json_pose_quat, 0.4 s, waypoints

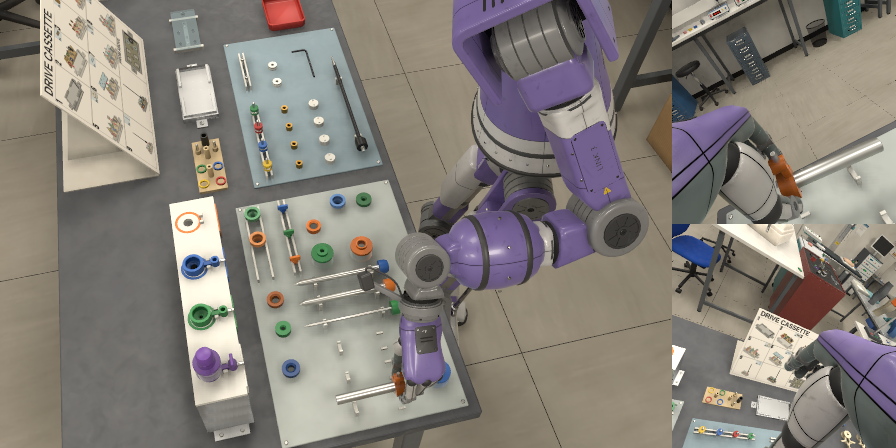R 355 3 480, 0 0 -100, 100 0 0, 96, tips 15 -12 123, 21 106 124, 4 106 125, -13 107 122. L 135 495 65, 16 6 -98, 34 -94 0, 15, tips 15 -26 124, 16 -68 126, 7 -43 67, -10 -40 59. Base. Camera 191 944 1141, 6 -57 -82, -99 -11 0
{"right": {"position": [0.355, 0.003, 0.480], "rotation": [0.000, 0.707, 0.707, -0.001], "gripper": 0.096, "thumb": [0.015, -0.012, 0.123], "index": [0.021, 0.106, 0.124], "middle": [0.004, 0.106, 0.125], "ring": [-0.013, 0.107, 0.122]}, "left": {"position": [0.135, 0.495, 0.065], "rotation": [0.016, -0.981, -0.172, -0.086], "gripper": 0.015, "thumb": [0.015, -0.026, 0.124], "index": [0.016, -0.068, 0.126], "middle": [0.007, -0.043, 0.067], "ring": [-0.010, -0.040, 0.059]}, "base": [0.000, 0.000, 0.000]}

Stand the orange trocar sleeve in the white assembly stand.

{"left": {"position": [0.186, 0.454, 0.138], "rotation": [-0.019, -0.997, 0.060, 0.036], "gripper": 0.000, "thumb": [0.017, -0.046, 0.119], "index": [0.018, -0.049, 0.120], "middle": [0.007, -0.044, 0.063], "ring": [-0.010, -0.041, 0.057]}}
